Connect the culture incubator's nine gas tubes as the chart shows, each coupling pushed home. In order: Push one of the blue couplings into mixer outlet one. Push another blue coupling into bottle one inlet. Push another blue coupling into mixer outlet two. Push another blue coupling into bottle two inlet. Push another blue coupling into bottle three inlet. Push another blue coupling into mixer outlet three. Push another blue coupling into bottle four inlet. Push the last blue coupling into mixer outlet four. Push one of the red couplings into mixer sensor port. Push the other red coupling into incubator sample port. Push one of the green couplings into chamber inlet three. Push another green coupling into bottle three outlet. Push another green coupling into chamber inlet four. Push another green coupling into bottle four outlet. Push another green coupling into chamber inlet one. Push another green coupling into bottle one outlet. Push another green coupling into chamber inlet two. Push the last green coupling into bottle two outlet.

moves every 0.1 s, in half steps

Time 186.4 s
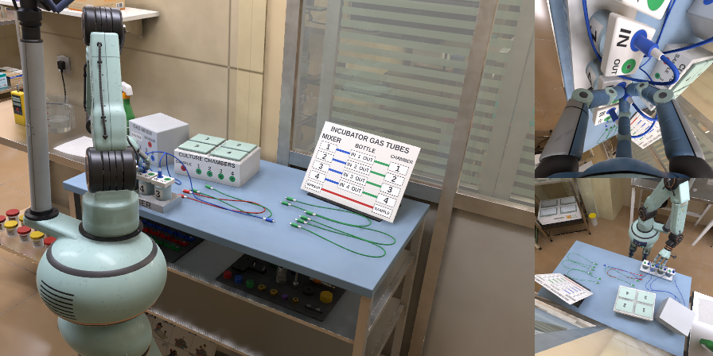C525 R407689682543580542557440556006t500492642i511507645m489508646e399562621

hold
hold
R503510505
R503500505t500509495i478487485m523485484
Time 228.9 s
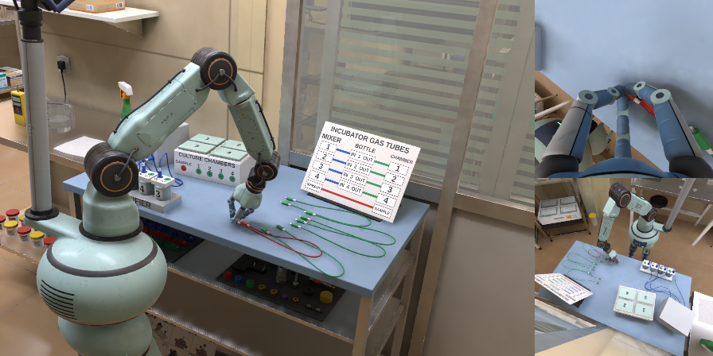C525 R489714646462588528571547448002t500494645i510504646m490504646e472584612

Ri492497496m508497496
Rt500504498i491496496m509497496
Rt500505497i490496495m510496495
Rt500506497i489495494m512496494
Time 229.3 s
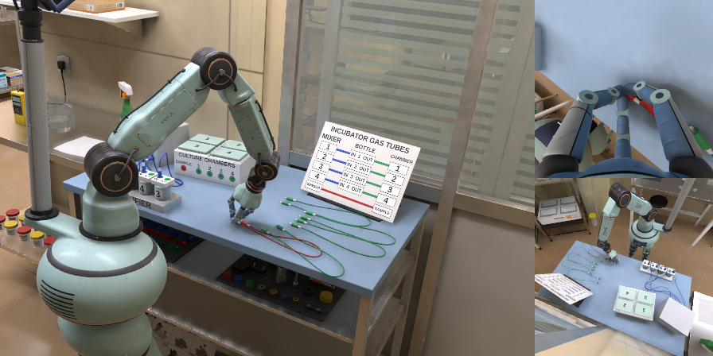C525 R489714646462588528571547448002t500494645i510504646m490504646e472584612

Ri488495494m512495494
hold
hold
R495500496
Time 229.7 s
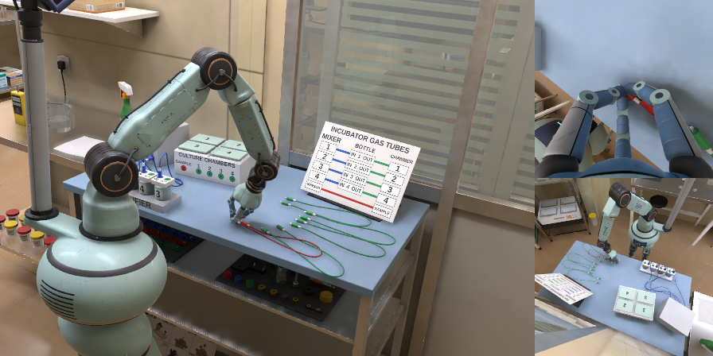C525 R488714646462588528571547448002t500494645i510503647m490503646e472584612

R489498491500496500500
R484498485500492500500
R481498482500490500500
R480498481500490500500
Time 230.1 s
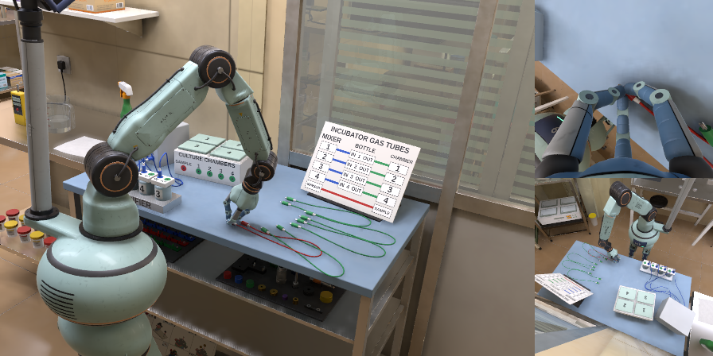C525 R485714643461588526574547452002t500494645i510503647m490503646e471583611

R480500481500490500500
R478500479500490500500
R480500481500490500500
R483500483500492500500
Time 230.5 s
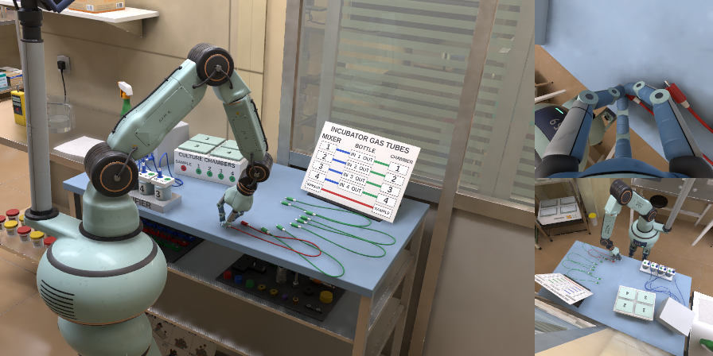C525 R480714638459588523578547458002t500494645i510503647m490503646e470581610

R487502487500494500500
R494502492499496502500
hold
R500500500t500501498i492498495m508498495
